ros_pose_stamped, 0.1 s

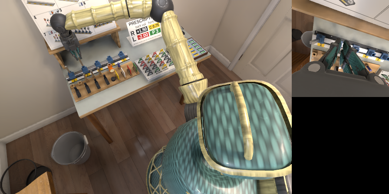R 826 -429 136, 10 -10 -99, -72 -70 0, 9. Base. Camera 232 148 817, 14 -49 -86, -97 -26 -1
pose: {position: {x: 0.8262, y: -0.4289, z: 0.1358}, orientation: {x: 0.918, y: -0.390, z: 0.064, w: 0.025}}
gripper: {position: 0.0092}
base: {forward: 0.0000, left: 0.0000, turn_left: 0.000}

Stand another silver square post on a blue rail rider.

pose: {position: {x: 0.8255, y: -0.4286, z: 0.1332}, orientation: {x: 0.918, y: -0.390, z: 0.064, w: 0.025}}
gripper: {position: 0.0003}
